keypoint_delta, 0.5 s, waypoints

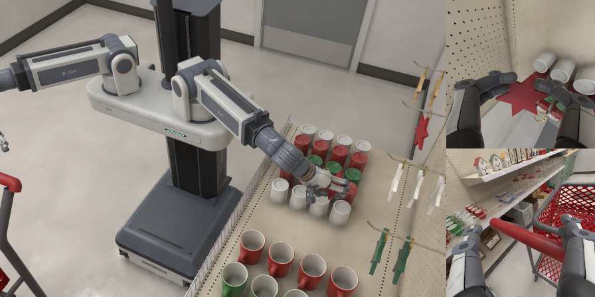R -693 830 793, 25 29 -92, -97 13 -22, 126, tips 0 -75 146, 12 74 147, -12 74 147. L 337 965 752, 68 73 5, -69 61 40, 32, tips 0 29 131, 12 -13 128, -12 -27 132. Camera 1198, 0 71 70, 100 0 0

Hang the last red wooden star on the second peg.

R500500500 L500458507523475523494503511t500492497i500500501m500511496
